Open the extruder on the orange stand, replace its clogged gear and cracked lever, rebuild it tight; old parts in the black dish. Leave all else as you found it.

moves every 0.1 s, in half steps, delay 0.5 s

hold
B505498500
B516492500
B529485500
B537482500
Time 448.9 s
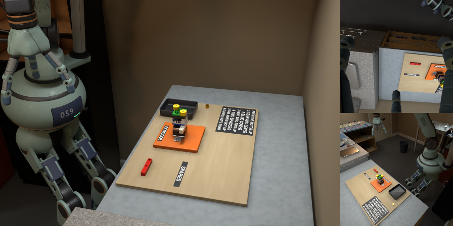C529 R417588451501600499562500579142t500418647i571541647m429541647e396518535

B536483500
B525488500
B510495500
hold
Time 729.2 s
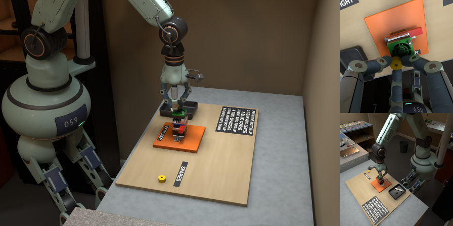C529 R500641522501600499407501463016t500483646i514509646m489508646e436521543

Rt500506497i493496496m504494497
R500498500500496500500t500502499i498498499m502498499
R500498500500492500500t500499500i501500500m500501500
R499498502500482500500t500497500i503501500m498502500
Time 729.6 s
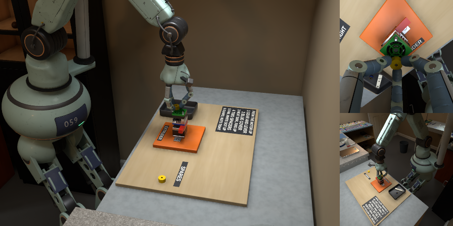C529 R500641522501600499400501502016t500483646i515509646m489508646e437522543

R499500502500466500500t500497500i503501500m497501499
R500500500500436500500
R500500500500404500500m497501500
R500500500500392500500m497501501
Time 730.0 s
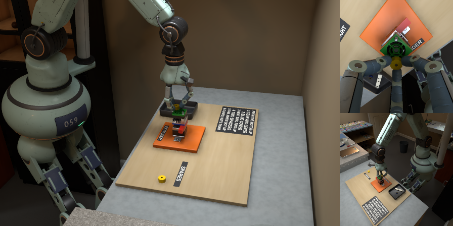C529 R500641522501600499400501500018t500482646i515510646m488509646e437522543

R500500500500388500500m497501501
R500500500500386500500
R500500500499388502500
R501500498499390502500
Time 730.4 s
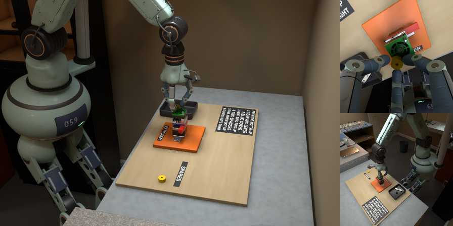C529 R500641522501600499404501471024t500479646i518511646m485510646e436521543

R501500498500386500500i501500500m499500500
R500500500500388500500
R500500500500386500500t500499500
R500500500499388502500
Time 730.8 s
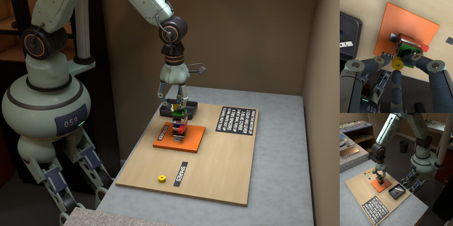C529 R500641522501600499467500406026t500479646i518511646m482511647e436521543

R500500500499388502500
R500500500500388500500
R500500500500388500500
R500500500499386502500
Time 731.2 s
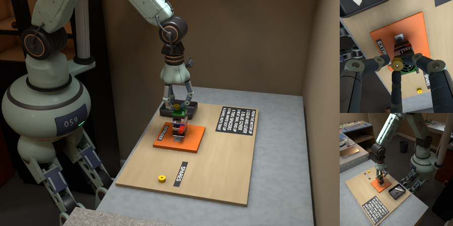C529 R500641522501600499550499413027t500479646i519511646m481511647e436521543

R502500501499386502500
R502500501499388502500
R500500500500388500500
R500500500500388500500
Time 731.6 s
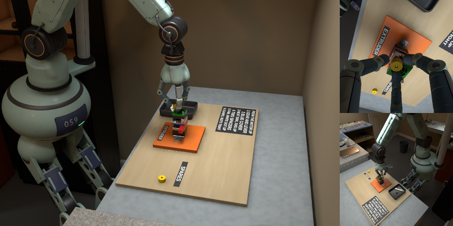C529 R500641522502600499598498481028t500478647i519511646m481511647e436521543

R500500500499388502500
R500500500499386502500
R500500500500388500500
R500500500500390500500
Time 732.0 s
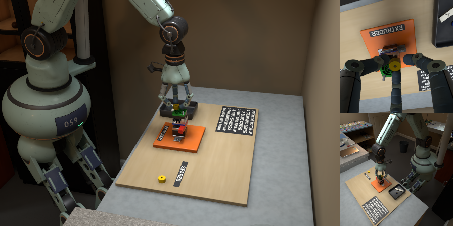C529 R500641522501600499578500562028t500478647i519511646m481511647e437521543

R500500500500388500500
R500500500500388500500
R500500500498396499500
R500500500498436499500
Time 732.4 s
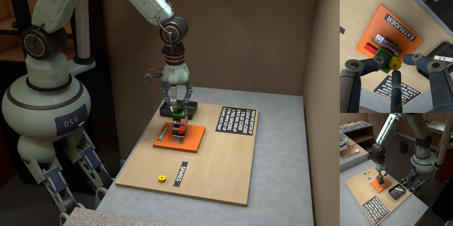C529 R500641522501600500504500600028t500478647i519511646m481511647e437521543

hold
hold
R500500500500500500500
hold
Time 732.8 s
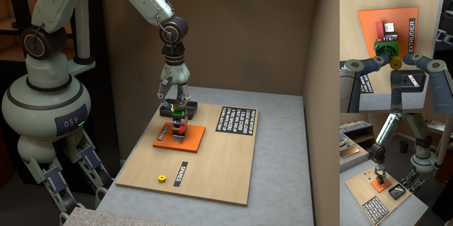C529 R500641522501600500428501569028t500478647i519511646m481511647e437521543

Rt500505500i496498500m504497500
R500502500500504500500
R500502500500508500500t500505500i496498500m504497500
R500502500500518500500t500500499i496497500m505498500
R500500500500534500500t500499500i501500500m505498500
R501500498500566500500i501500500m503499500
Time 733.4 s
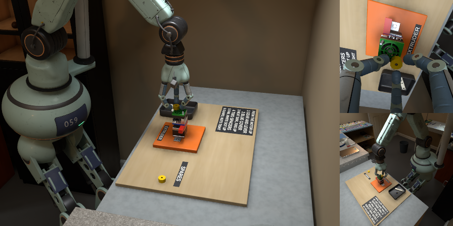C529 R500641522502600499416502554028t500478647i519511646m481511647e436521543

R501502498500596500500t500506498i494497497m504497497
R501502498502610501500t500509497i489494495m509494494
R502500497501612498500t500512495i485492492m513491491
R499500497501612498500i486493493
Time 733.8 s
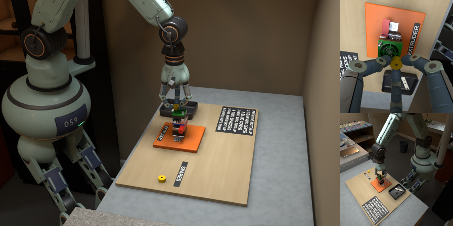C529 R500641522502600499422502563019t500481646i516509647m486508647e436521543

R499498497501614498500
R499498497500614500500
R499498497500612500500
R499500497501612498500
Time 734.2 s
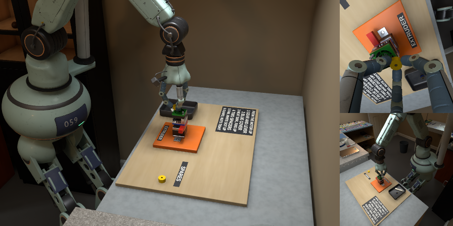C529 R500641522501600500482501598017t500483646i515508646m488509646e437522543

R498498499501612498500
R498498499502612501500
R498500499502614501500
R497498498501612498500
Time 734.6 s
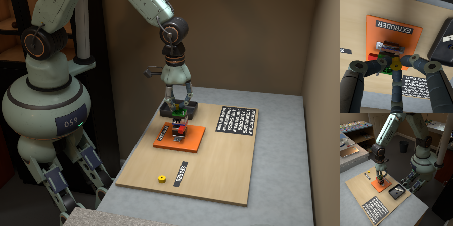C529 R500641522501600499563500577016t500483646i514509646m488509646e437522542

R496498500499612497500
R497498501500614500500
R497498501500612500500
R497500501501614498500
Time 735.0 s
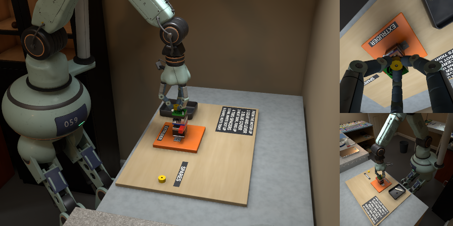C529 R500641521501600500600499503016t500483646i515509646m488509646e437522542

R496498502501612498500
R498498503500610500500m511490493
R498500503500614500500
R499498502501612498500
